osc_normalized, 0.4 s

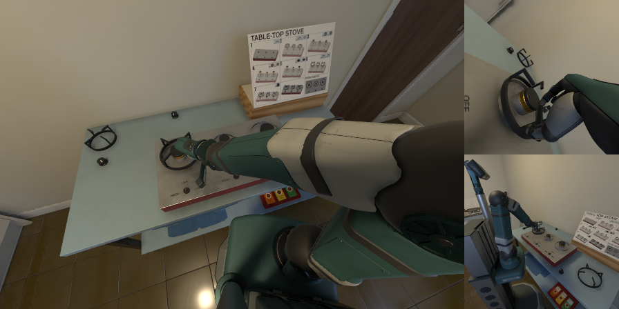R 324 390 143, 35 19 -92, 32 89 31, 27, tips 15 17 124, 15 74 125, 7 44 63. Base. Camera 9 183 658, 54 8 -84, 14 -99 0

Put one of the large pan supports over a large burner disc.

[-0.017, 0.000, -0.084, 0.005, -0.002, 0.001, 0.75, 0.000, 0.000, 0.000, 0.000, 0.000, 0.000, 0.000, 0.000, 0.000, 0.000, 0.000, 0.000]
